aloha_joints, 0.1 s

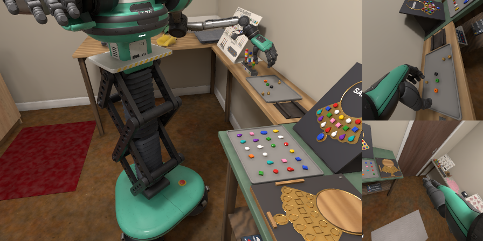R joints 66 111 -33 127 103 -76 25, 342 -377 1263, 0 0 -100, 100 0 0, 30, tips 55 104 74, 27 143 97, 5 153 102, -18 145 97, -40 123 85. L joints -41 26 52 115 59 -58 -40, 254 564 910, 5 25 -97, -100 9 -3, 58, tips 15 -11 125, 21 -84 126, 4 -84 126, -12 -82 121, -28 -80 109. Torso joints 352. Base. Camera 799 -507 1334, -62 57 -55, 70 72 -4
[-0.710, 0.445, 0.906, 2.010, 1.023, -1.012, -0.697, 0.60, 0.015, -0.011, 0.125, 0.021, -0.084, 0.126, 0.004, -0.084, 0.126, -0.012, -0.082, 0.121, -0.028, -0.080, 0.109, 1.153, 1.932, -0.580, 2.212, 1.790, -1.321, 0.431, 0.31, 0.055, 0.104, 0.074, 0.027, 0.143, 0.097, 0.005, 0.153, 0.102, -0.018, 0.145, 0.097, -0.040, 0.123, 0.085, 0.352, 0.000, 0.000, 0.000]

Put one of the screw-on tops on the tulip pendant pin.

[-0.612, 0.431, 0.791, 2.020, 0.863, -1.028, -0.460, 0.40, 0.015, -0.021, 0.125, 0.021, -0.073, 0.126, 0.004, -0.072, 0.126, -0.012, -0.070, 0.121, -0.028, -0.069, 0.109, 1.153, 1.932, -0.580, 2.212, 1.790, -1.321, 0.431, 0.31, 0.055, 0.104, 0.074, 0.027, 0.143, 0.097, 0.005, 0.153, 0.101, -0.018, 0.144, 0.098, -0.040, 0.123, 0.085, 0.352, 0.000, 0.000, 0.000]
